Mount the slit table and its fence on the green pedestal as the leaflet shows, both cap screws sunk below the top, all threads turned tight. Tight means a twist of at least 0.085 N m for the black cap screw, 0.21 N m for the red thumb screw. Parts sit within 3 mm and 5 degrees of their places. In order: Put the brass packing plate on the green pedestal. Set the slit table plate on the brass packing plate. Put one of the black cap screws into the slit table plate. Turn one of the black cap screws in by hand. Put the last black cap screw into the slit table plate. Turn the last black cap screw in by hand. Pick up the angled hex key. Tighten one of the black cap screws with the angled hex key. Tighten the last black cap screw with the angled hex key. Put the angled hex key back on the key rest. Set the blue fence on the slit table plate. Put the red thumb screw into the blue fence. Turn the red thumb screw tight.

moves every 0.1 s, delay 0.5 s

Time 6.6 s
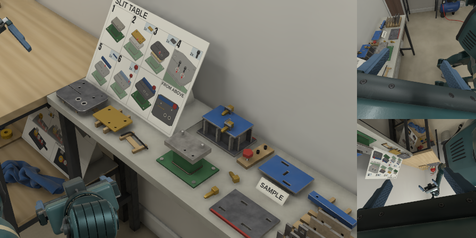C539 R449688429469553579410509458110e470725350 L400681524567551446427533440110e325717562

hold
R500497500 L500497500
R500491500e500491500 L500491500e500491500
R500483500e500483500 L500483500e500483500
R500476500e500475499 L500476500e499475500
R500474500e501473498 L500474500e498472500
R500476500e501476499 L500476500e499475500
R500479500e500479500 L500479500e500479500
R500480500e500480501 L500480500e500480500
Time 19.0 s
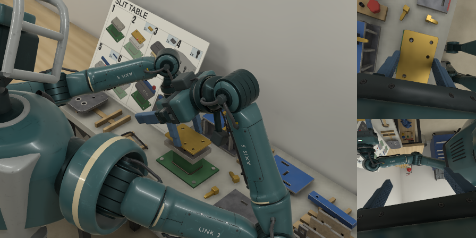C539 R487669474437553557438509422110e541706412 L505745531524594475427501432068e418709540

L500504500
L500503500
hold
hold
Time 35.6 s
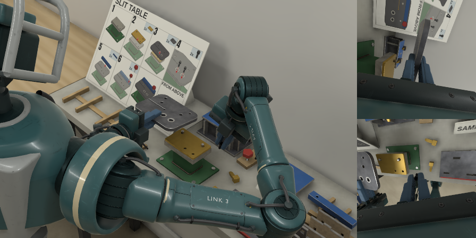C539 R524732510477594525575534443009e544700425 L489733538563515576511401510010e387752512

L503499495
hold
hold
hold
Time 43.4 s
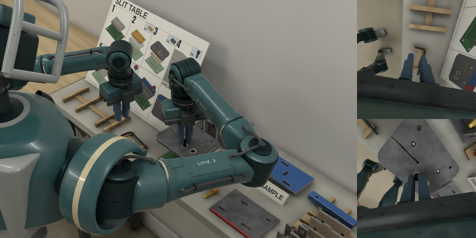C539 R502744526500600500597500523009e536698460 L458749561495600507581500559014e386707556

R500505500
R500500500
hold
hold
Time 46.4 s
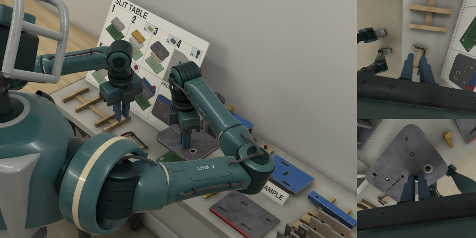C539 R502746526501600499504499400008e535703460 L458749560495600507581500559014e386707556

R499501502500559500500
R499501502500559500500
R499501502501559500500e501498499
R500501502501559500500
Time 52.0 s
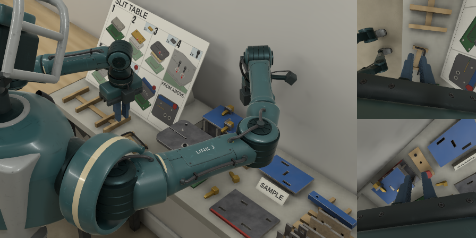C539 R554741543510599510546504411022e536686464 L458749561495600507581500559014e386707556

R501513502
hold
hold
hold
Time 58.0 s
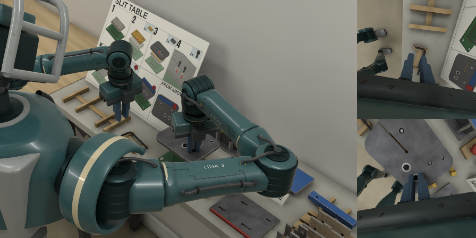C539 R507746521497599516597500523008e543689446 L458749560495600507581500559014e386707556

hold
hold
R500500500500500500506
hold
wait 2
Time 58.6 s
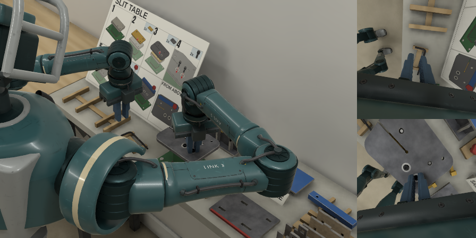C539 R507746521497599515597500523008e543689446 L458749561495600507581500559014e386707556

hold
R499500500496500499500
R499500500491500498500
R499500501489500497500
R500500500491500497500
R500500500495500499500
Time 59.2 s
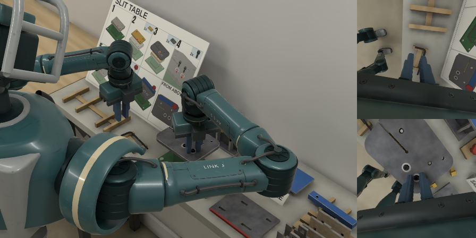C539 R507746521497599515597500523014e543689446 L458749561495600507581500559014e386707556

R501500500498500500500
R500500500
hold
R500500500500501500494
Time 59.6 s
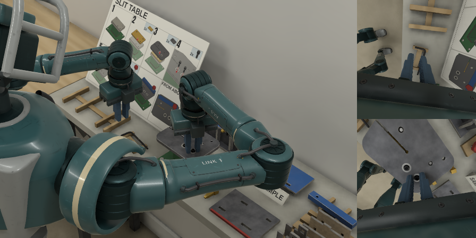C539 R507746521500600502597500524014e541688453 L458749561495600507581500559014e386707556

R500500500500508500500
R500500500500518500500
R500500499500536500500
R500501499500551501500
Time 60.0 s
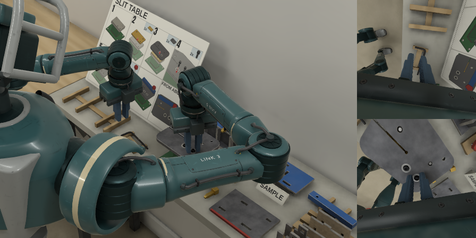C539 R507746521500600500597500524014e541688454 L458749561495600507581500559014e386707556

R500501499500558501500
R499501499500559501500
R499501499500560501500
R499501499500559501500
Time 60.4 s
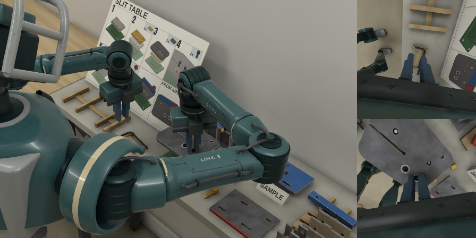C539 R507746521500600501600500505008e541689454 L458749561495600507581500559014e386707556

R499501499500560501500
R499501499500560501500
R499501500500559501500
R498501500501560501500e500500500
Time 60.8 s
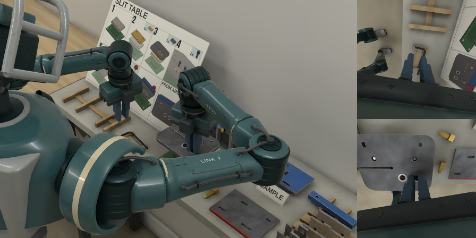C539 R508746521501600501571500430008e540690453 L458749561495600507581500559014e386707556

R498501500501560501500
R498501500501559501500
R498501500500559502500
R498501500500559502500
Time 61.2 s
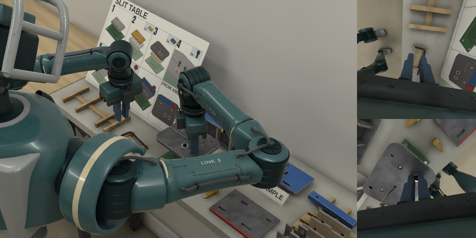C539 R508746520501600500492500400008e540692453 L458749561495600507581500559014e386707556

R498501501500559501500
R499501501501559500500
R499501501501559501500
R499501501501560501500
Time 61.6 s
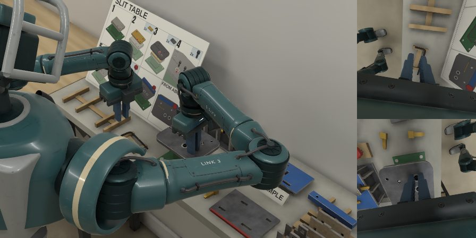C539 R507746520501600500419501442008e540693453 L458749560495600507581500559014e386707556

R499501501500560501500
R499501501500559501500
R499501501501559501500
R500501501501560501500
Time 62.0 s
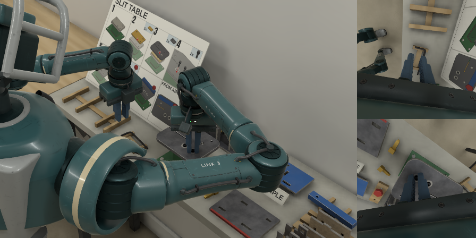C539 R507746520501600500403501523008e540695453 L458749560495600507581500559014e386707556

R500501501500560501500
R500501501500559501500
R500501500500559501500
R500501500500554501500
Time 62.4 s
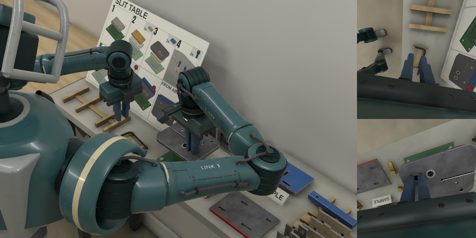C539 R507746520500600500455500589008e539697453 L458749561495600507581500559014e386707556

R500501500500533500500
R500501500500512500500
hold
hold
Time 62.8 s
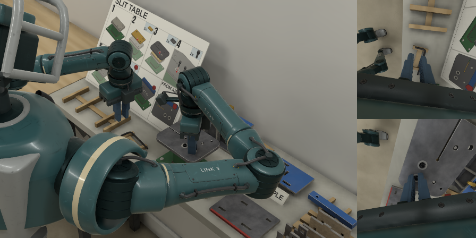C539 R507746521500600500538499592008e539700453 L458749561495600507581500559014e386707556

R500501500500500500514 L500500500500500500508
hold
hold
hold
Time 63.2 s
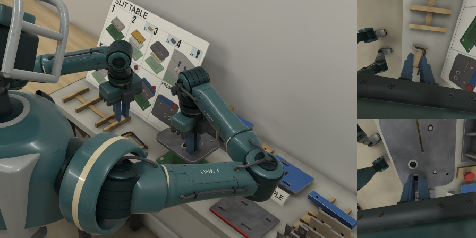C539 R507746521500600501572499570008e538701453 L458749561495600507581500559014e386707556

R499500499
R499497499
R500493500
R500487500e502491501
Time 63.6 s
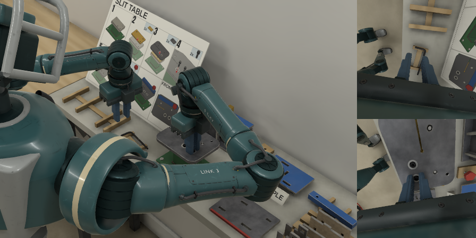C539 R507746521500600501572499569021e538701453 L458749561495600507581500559022e386707556

R498484500500499499500
R493485499502494499500
R484487497504487498500
R473482495506478497500
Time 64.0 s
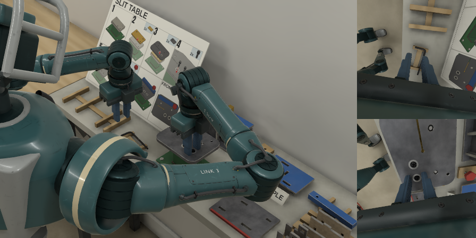C539 R507745520500600500572500570022e538700454 L458749560495600507581500559022e386707556

R462476494508471495500
R455473493509466494500
R454473492509464492500 L502500499
R453472492509463491500e491478523 L511503494e508494500
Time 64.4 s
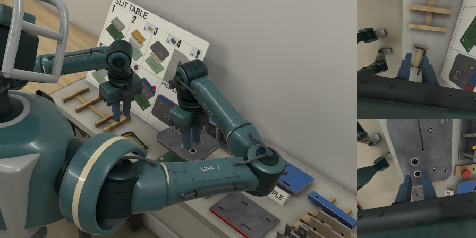C539 R505739520501600502568497574022e539697454 L458749561495600507581500559022e386707556

R453472492508465489500e489468526 L521506488e519492498
R455472492508466488500e485465528 L531513483e528499492
R459475493507469489500e483462525 L533520482500501500500e531505488
R469482495505478492500e485471519 L522523488
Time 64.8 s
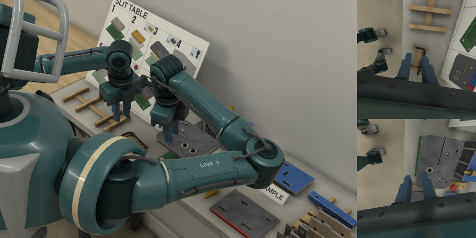C539 R488729518505599516530483594022e537693460 L458749561495600507581500559022e387707556

R480488497503486494500e489481513 L510520495
R490494499501493497500 L502512499
hold
L500501500
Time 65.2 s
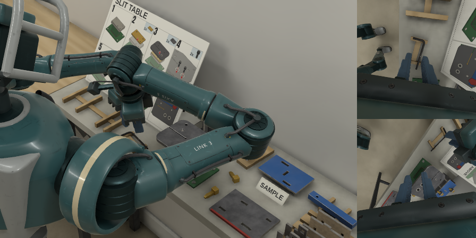C539 R469717515509594532476471593022e531679471 L468753555494600507581500559022e397707553

hold
R500500500 L500501501
L499504503500501500500
L498509504500502499500
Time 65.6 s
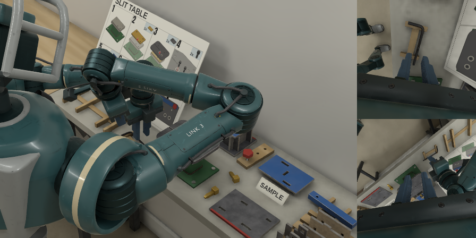C539 R462713514509592537458470585022e528673475 L472760553494600507581500558022e399708552

L498516504
L498520503500501500500
L499514501
L500505500
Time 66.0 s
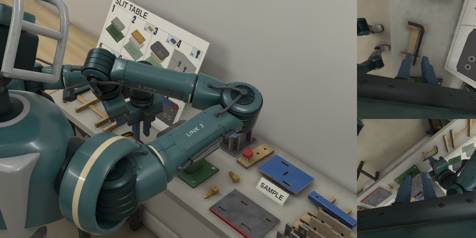C539 R462713514509593537458470586022e528674475 L472761553495600507581500558022e399709552

hold
hold
L500500500500500500478
hold
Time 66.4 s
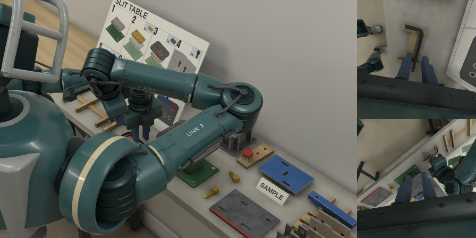C539 R462713514509593537458470586022e528674475 L471767554495600507583500556022e398711551

hold
hold
hold
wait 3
L500499500
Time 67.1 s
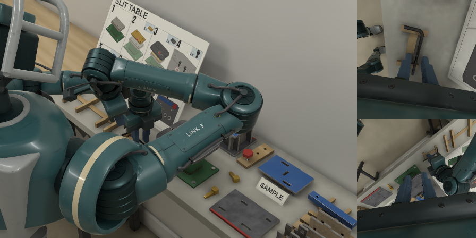C539 R462713514509593537458470586022e528674475 L471768554495600507583500556020e398711551

L500497500
L500492500
L500486500
L500482499499498499500
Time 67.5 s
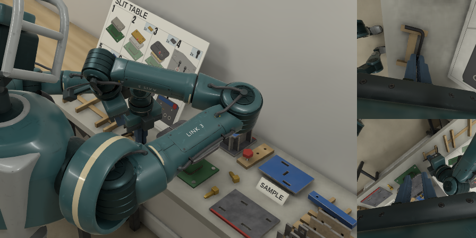C539 R462713514509593537458470586022e528674475 L471768554495600507583500556004e398711551

L499485495495489497500
L498491491490478496500
L497492485483464495500
L497490481478455495500
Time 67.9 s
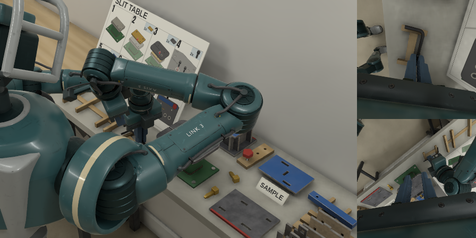C539 R462713514509593537458470586022e528674475 L471763554495600507582500557004e398710552

L496489479474452498500
L496488478471452502500
L496486479469453506500e484517495
L496486479468456510500
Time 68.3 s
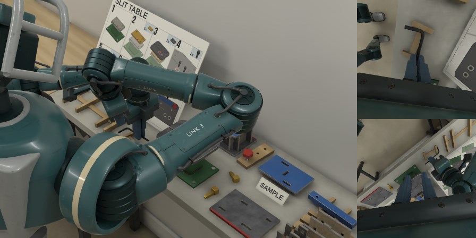C539 R462713514509593537458470586022e528674475 L470759551501600492561505579004e395712552

L496486480466458514500
L497485480465461517500
L496485480463463520500
L495485480462467523500
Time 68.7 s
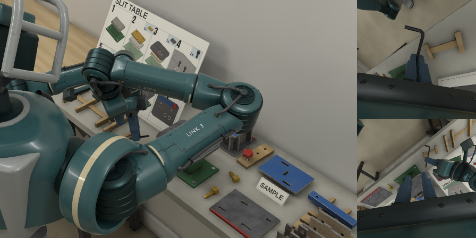C539 R462713514509593537458470586022e528674475 L469754542516590459498541591004e387721550

L495484481459470526500
L495483482459475528500
L495481482460480528500
L495479483465485525500
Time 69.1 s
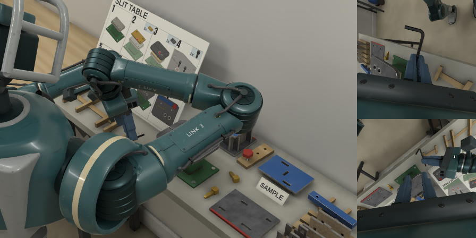C539 R462713514509593537458470586022e528674475 L467748533530568432442569543004e382728546

L496478486477491517500
L497480490489496509500
L499488494496499503500
L500496498
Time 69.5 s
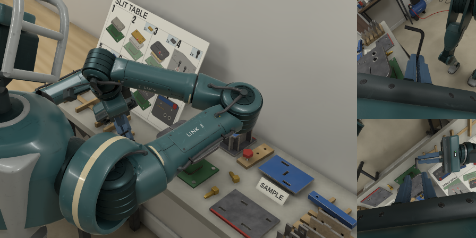C539 R462713514509593537458470586022e528674475 L465740525539535415413544479004e377735540

hold
hold
R499505502501499500508
R499511506
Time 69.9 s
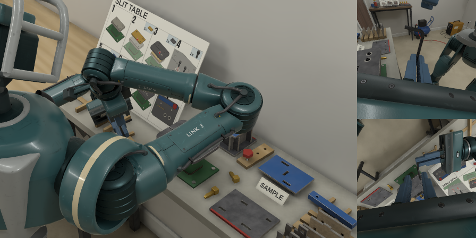C539 R462713514509593537458470586022e528674475 L464733521541523412410523464004e375737539

R499519509501499500500
R500524512500499500500
R501525512500499500500
R502523511
R501518508
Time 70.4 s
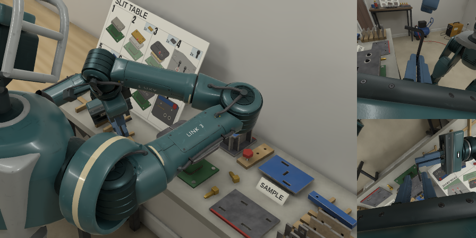C539 R462714514509592538457469585026e528675475 L464733521541523412410523464004e375737538

R501513505
R501507502
hold
hold
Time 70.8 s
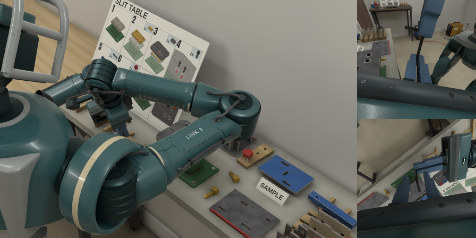C539 R462724519508592538456469584030e528681476 L464733521541523412410523464004e375737538

hold
R500500501500500500470
hold
hold
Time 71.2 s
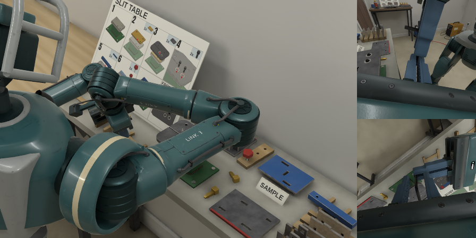C539 R462729521508592538456469584030e528683475 L464733521541523412410523464004e375737538

hold
hold
R499499500
hold
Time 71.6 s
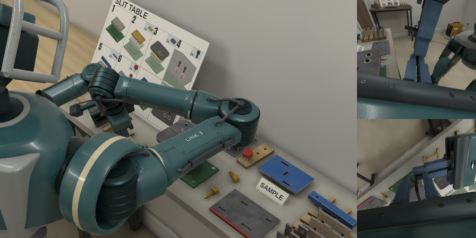C539 R462729521508592538456469584018e528683475 L464733521541523412410523464004e375737538

hold
L500500500500500500522
hold
R500500500
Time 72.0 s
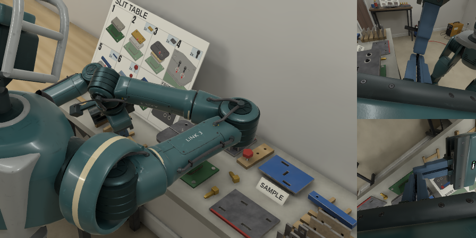C539 R462729521509592538456469585004e528683476 L464733521541523412410523464004e375737539

hold
hold
hold
L499499503
L496497510
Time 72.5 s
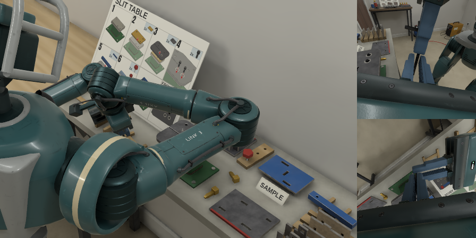C539 R462728521508592538456469584004e528683476 L463733521541523412410523464020e375737539

R500499500 L490495521
R500497499 L485492531
R502496500501496498500 L485492532
R507498502503490496500 L488493525
R514499504505480492500 L493496514
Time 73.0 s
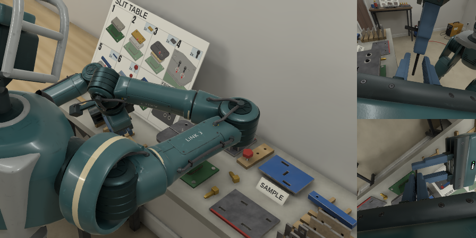C539 R462728521508592538456469584004e528683475 L463732521541523412410523464026e374737539

R521498507507468486500 L497498506
R524497508508459481500e522489467
R523497508507455477500e520488467
R521497506505454474500e516488470
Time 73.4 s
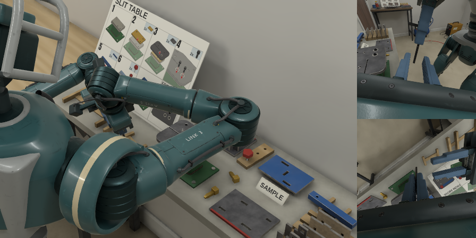C539 R463727521508592539452469582004e529683474 L458729534541523412410523464026e373732543

R518497505503454473500e513486473
R515497504502455473500e509485477
R513497503500455472500e505485483
R511498502498456472500e503486488
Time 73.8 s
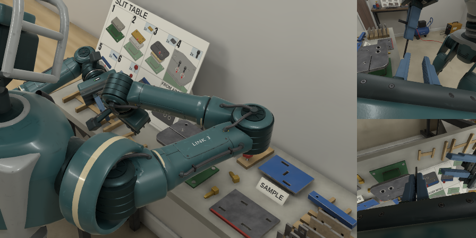C539 R471727524505585552414477546004e537679462 L456729536541523412410523464026e373731544

R510498502497457472500e502485491
R510499501496457473500e500485493
R508499500494458475500e498485497
R508499500493458476500e497485499
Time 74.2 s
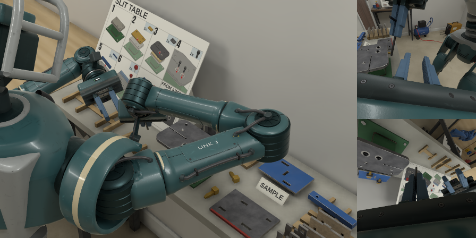C539 R479726525500582558403514481004e541673452 L456729536541523412410523464026e373732544

R508499500492458477500
R509500500491458479500
R510500500490458481500
R512501500489458482500
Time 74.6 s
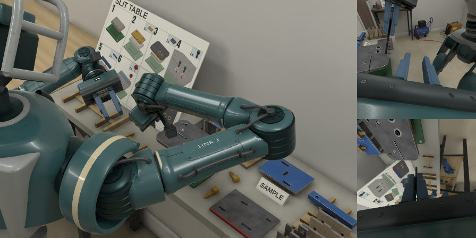C539 R483725526498585553444543429004e541667449 L456729536541523412410522464026e373732544

R513502500489458484500
R514502501488458486500e495495510
R517502501487457488500e494496512
R518502502486458490500
